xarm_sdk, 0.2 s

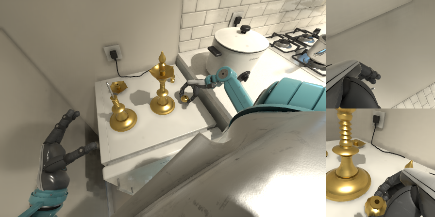R 366 -452 32, 5 50 -86, 99 -11 -1, 34, tips 15 21 124, 24 71 125, 6 69 125. L 347 -6 278, 0 -94 35, -100 0 0, 96, tips 15 12 123, 21 -106 124, 4 -106 125. Base. Head -43 53. Camera 104 -50 562, 44 -40 -80, -68 -74 0
right.set_servo_cartesian([366.4, -451.8, 32.0, -179.7, -30.2, 83.7])
right.set_gripper_position(299)
right.move_thumb(15.1, 21.1, 124.4)
right.move_index(23.7, 70.5, 125.0)
right.move_middle(5.7, 69.2, 125.0)
left.set_servo_cartesian([347.1, -6.2, 278.4, 0.5, -69.8, 89.4])
left.set_gripper_position(850)
left.move_thumb(15.2, 12.0, 123.1)
left.move_index(21.2, -105.7, 124.2)
left.move_middle(4.1, -106.2, 125.3)
base.move(0.0, 0.0, 0.0)
head.move(-42.6, 53.2)

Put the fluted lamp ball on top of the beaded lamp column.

right.set_servo_cartesian([392.7, -448.4, 60.3, -179.7, -30.3, 84.0])
right.set_gripper_position(164)
right.move_thumb(16.1, 44.1, 118.4)
right.move_index(22.7, 60.0, 122.5)
right.move_middle(5.7, 58.7, 121.5)
left.set_servo_cartesian([347.0, -6.0, 278.5, 0.5, -69.8, 89.4])
base.move(0.1, 0.2, 0.0)
head.move(-42.5, 53.2)
